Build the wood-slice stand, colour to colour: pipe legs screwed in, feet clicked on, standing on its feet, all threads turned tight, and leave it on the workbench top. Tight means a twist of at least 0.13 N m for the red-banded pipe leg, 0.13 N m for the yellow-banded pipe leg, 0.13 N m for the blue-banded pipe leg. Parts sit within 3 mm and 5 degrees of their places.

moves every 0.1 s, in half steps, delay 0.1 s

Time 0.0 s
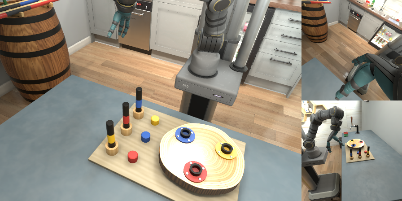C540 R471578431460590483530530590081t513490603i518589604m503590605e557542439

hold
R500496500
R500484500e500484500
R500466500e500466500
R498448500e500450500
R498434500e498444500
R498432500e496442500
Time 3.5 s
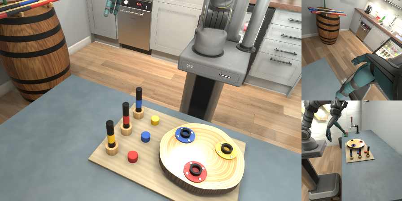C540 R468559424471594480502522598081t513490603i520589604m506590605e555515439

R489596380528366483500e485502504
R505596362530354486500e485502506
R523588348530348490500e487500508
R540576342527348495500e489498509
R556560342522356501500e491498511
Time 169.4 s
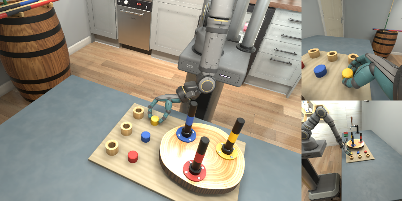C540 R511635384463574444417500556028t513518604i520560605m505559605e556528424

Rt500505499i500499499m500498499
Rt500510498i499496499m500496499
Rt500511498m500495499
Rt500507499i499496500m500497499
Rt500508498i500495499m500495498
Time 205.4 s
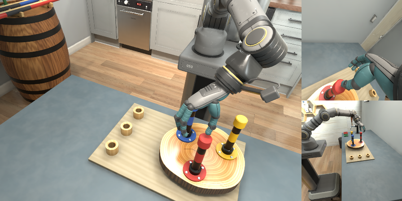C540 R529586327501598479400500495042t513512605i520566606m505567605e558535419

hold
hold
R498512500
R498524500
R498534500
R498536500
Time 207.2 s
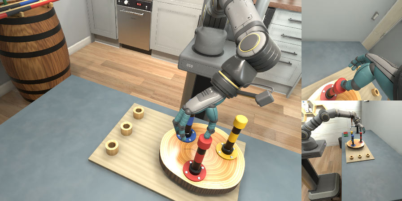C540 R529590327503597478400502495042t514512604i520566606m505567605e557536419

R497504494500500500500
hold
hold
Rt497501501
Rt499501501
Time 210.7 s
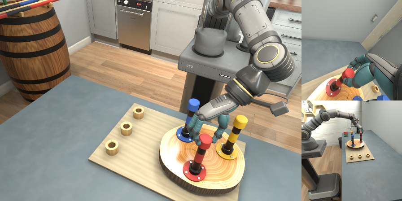C540 R536593327499598480400498495027t512519604i520559605m505560606e560535418

R500476502t500498500i500502500m500502500
R500454502t500495500i500505500m500505500
R500438502t501490500i500510500m500510499
R500428500t501490500i500510500
R500428502
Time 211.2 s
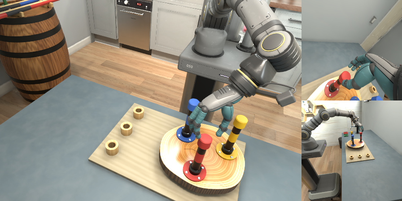C540 R536586327499598480400498495042t512513604i520566605m505567605e560534419

R500432500
R500440500
R498460500
R498478502
hold
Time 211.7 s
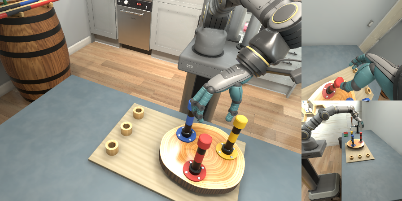C540 R536575327499598480400498495051t513508604i520571605m505571605e561533419

hold
hold
B499501500
B494507500
B484518500
B473531501
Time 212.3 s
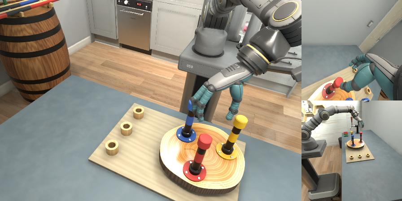C540 R537574327499598480400498495051t513508604i520571605m505571605e562533420

B466539501
B465540501
B470534500
B480522500
hold
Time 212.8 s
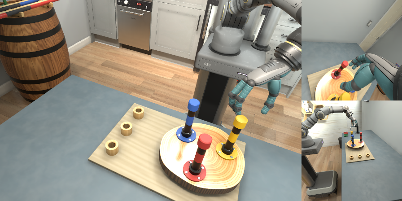C540 R560574334499598480400497495051t513508604i520571605m505571605e584533426

hold
hold
hold
hold
hold
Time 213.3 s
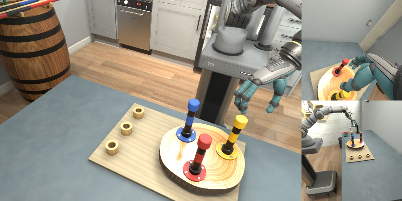C540 R562574334499598480400498495051t513508604i520571605m505571605e587533427

hold
R499496510499496506500t500502500i500499500
R501494524497490512500t500501500m500499500
R501492542495484524500
R503492559494478530500
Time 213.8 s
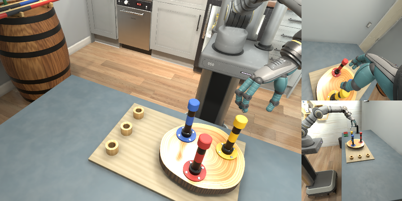C540 R562574336496598479401494492049t513509604i520570605m505571605e587531428

R501496571494474535500
R503502577493472539500
R502514579493470539500
R504526579493470539500
R504544579495470540500
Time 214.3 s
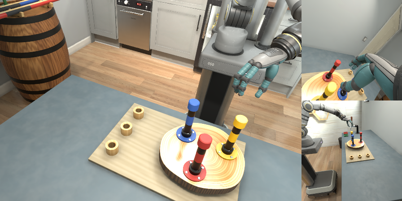C540 R562574349476593471408468476049t513508604i520570605m505570605e589515444

R504560579495470540500
R502580579495470542500
R503596577493470539500
R503614577493470539500
R503626575493470539500
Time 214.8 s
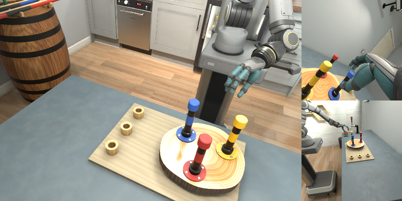C540 R562587365458581460428443461049t513508604i520570605m505570605e593510453

R504632569491468537500
R503628561490466535500
R501612544488460529500
R497596528487456523500
R495576511488456515500
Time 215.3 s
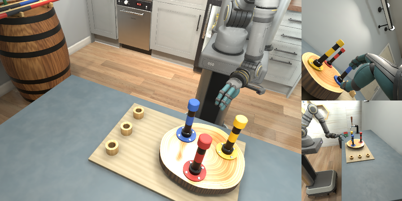C540 R562611376450567444454426451049t513508604i520570605m505570605e591521436

R494562501489458511500
R494544497491466507500
R494530497493474505500
R496516498
hold
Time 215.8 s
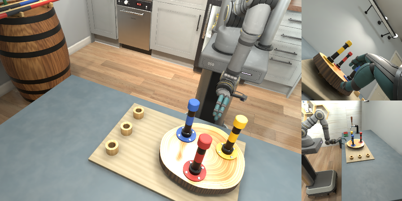C540 R562621376462559429472419448049t513508604i520570605m505570605e587536425

R498502500498498500500
hold
hold
hold
R493516491496500501500
R486534480489500505500
